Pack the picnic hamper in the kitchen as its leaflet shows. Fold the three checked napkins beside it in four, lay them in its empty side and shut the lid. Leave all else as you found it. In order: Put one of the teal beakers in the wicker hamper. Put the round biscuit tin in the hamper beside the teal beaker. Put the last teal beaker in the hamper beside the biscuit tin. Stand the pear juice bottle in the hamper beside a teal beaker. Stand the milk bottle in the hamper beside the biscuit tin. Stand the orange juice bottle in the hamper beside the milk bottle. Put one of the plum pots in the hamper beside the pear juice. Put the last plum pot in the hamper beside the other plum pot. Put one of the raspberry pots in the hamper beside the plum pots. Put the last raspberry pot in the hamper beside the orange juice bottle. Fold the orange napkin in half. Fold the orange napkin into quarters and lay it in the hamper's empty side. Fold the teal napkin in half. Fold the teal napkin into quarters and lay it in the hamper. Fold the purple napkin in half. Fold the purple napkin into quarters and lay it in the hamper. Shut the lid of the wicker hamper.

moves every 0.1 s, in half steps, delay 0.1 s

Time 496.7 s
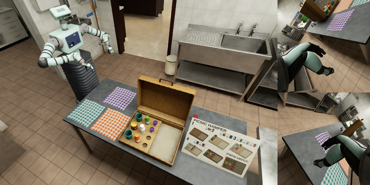C545 R359730572500600500598500480048t513509605i518570605m504570605e279675531 L404730656500600500430500572051t513493604i518429605m503429605e379710744

B501525466
B501530460
B501534454
B501537449
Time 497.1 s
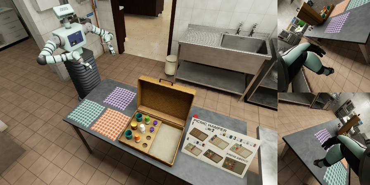C545 R355730576500600500595500469048t513509605i518570605m504570605e271675543 L409730654500600500439500579051t513493604i518429605m503429605e393710743

B502542444
B502545440
B502548435
B503551431
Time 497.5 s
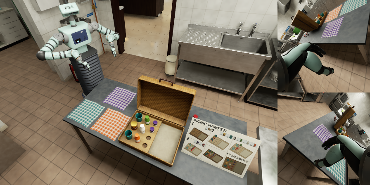C545 R349730581500600500589500455048t513509605i518570605m504570605e260675563 L414730649500600500452500588051t513493604i518429605m503429605e414710740

B504554428
B504556425
B503558422
B503559421
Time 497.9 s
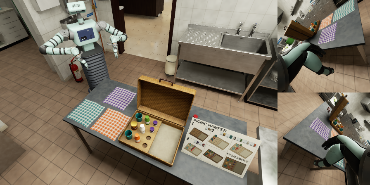C545 R342730590500600500575500434048t513509605i518570605m504570605e252675592 L423730640500600500475500597051t513493604i518429605m503429605e442710729

B504560419
B505561418
B504561417
B504561417
